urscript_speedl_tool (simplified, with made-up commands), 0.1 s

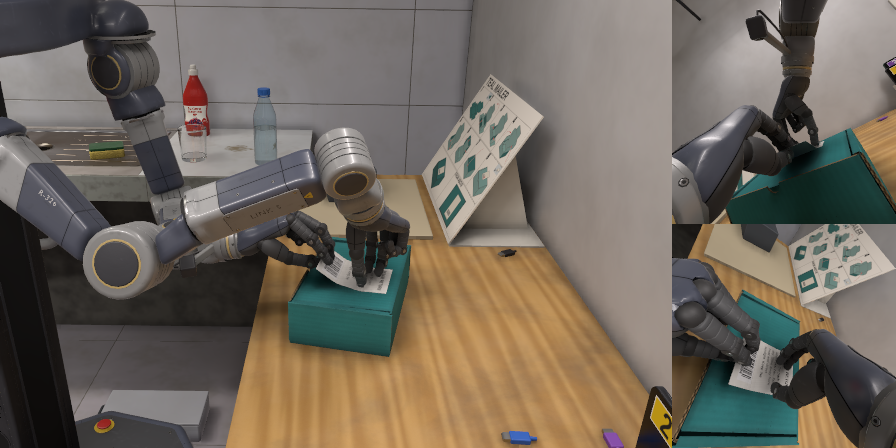R 55 447 838, 0 100 0, 47 0 88, 27, tips 15 26 124, 23 68 125, 6 68 126, -10 40 66, -22 39 59. L -11 436 859, 86 49 -13, -50 87 -2, 0, tips 15 -40 124, 23 -49 125, 7 -52 124, -10 -43 56, -22 -42 51. Base. Camera 1335, 1 40 92, 100 -1 0

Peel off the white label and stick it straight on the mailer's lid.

right: speedl(in_tool([0.003, -0.005, 0.027, 0.00, 0.00, 0.00]), a=5)
right: rq_move(183)
right: set_thumb([0.000, 0.000, 0.000])
right: set_index([0.000, 0.000, 0.000])
right: set_middle([0.000, 0.000, 0.000])
right: set_ring([0.000, 0.000, 0.000])
right: set_little([0.000, 0.000, 0.000])
left: speedl(in_tool([0.004, 0.000, -0.003, 0.00, 0.00, 0.00]), a=5)
left: rq_move(255)
left: set_thumb([0.000, 0.000, 0.000])
left: set_index([0.000, 0.000, 0.000])
left: set_middle([0.000, 0.000, 0.000])
left: set_ring([0.000, 0.000, 0.000])
left: set_little([0.000, 0.000, 0.000])
set_base([0.000, 0.000, 0.00])
